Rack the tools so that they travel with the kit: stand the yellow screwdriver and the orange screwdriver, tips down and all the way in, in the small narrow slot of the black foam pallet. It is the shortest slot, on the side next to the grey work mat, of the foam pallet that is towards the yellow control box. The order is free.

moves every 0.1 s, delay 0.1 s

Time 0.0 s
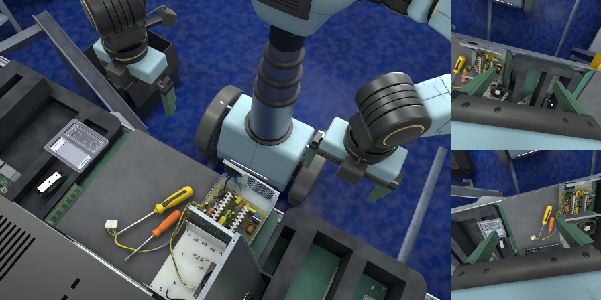C564 R467645347500600499586500448110e435603415 L554648307499600500586500448110e625605328

hold
R500502500 L500502500
R500507500e500507500 L500507500e500507500
R500515500e500515500 L500515500e500515500
R500521500e500521500 L500521500e500521500
R500525500e499524500 L500526500e501523500
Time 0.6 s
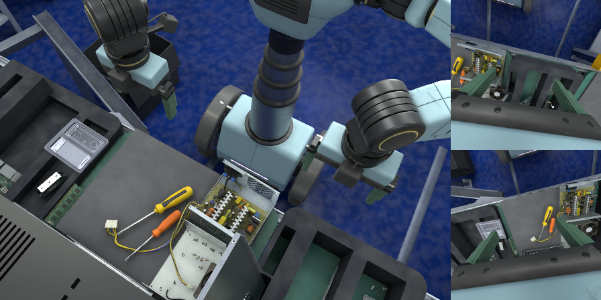C564 R467651347500600499586500448110e435608415 L554654307499600500586500448110e625610328

R500525500e499523500 L500525500e501523500
R500522500e500521500 L500522500e500521500
R500522500e500521500 L500521500e500521500
R500521500e500521500 L500521500e500521500
R500521500e500521500 L500520500e500521500
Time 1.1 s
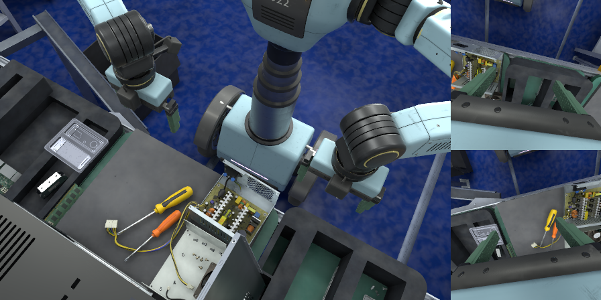C564 R467662348500600499586500448110e435618415 L554665307499600500586500448110e625620328

R500520500e500521500 L500520500e500521500
R500520500e500521500 L500520500e500521500
R500520500e500520500 L500521500e500521500
R500520500e500519500 L500520500e500520500
R500517500e501518500 L500516500e500518500
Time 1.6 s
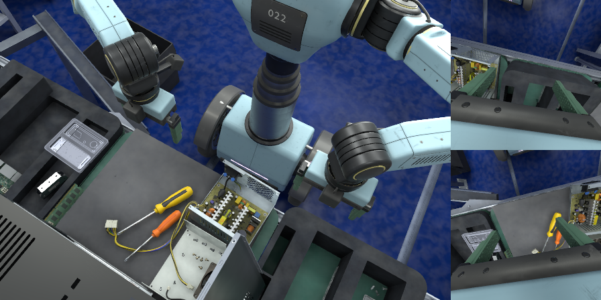C564 R467674347500600499586500448110e435631415 L554678307499600500586500448110e625633328

R500511500e501515500 L500511500e499515501
hold
hold
R500500500
hold
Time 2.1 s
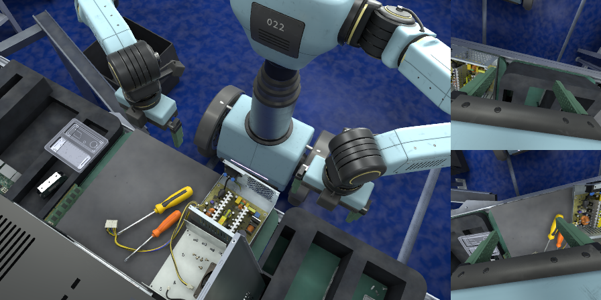C564 R467677347500600499586500448110e435635415 L554680307499600500586500448110e625637328

hold
R497500504 L495500501500501500460
R493498509 L487499502499502501460
R487497517 L475497504498504502460
R481496525 L466496506497505503460
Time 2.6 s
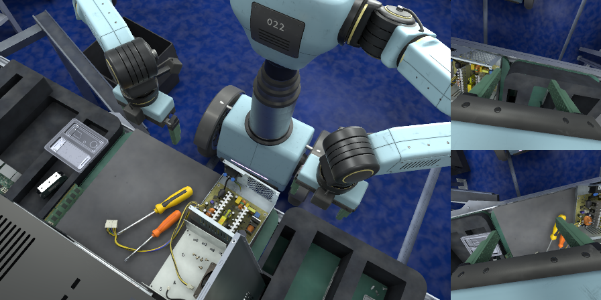C564 R464677351500600499586500448110e432635419 L548680308498600499584501445077e621636327

R476494532 L457495508496507504462
R474493535 L452494509495508504500
R473494537 L449494509495508505500e463491497
R473494536 L449494509495508505500e463491499
R475494533 L449494509495508505500e462493500
